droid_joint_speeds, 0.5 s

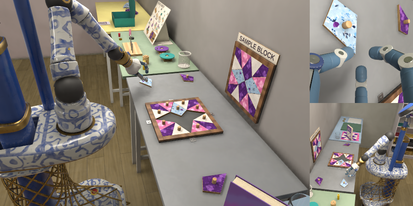R joints -98 29 -56 135 164 15 -75, 431 322 84, 64 33 -70, 71 -61 36, 27, tips 0 -21 147, 18 10 146, -19 11 147. Torso joints 499. Base. Camera 166 -861 685, 23 81 -55, 97 -26 2

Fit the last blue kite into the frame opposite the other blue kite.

[-0.13, 0.34, 0.02, -0.25, -0.08, -0.14, 0.53, 0.81, 0.000, 0.000, 0.000, 0.000, 0.000, 0.000, 0.000, 0.000, 0.000, -0.001, 0.000, 0.000, 0.000]
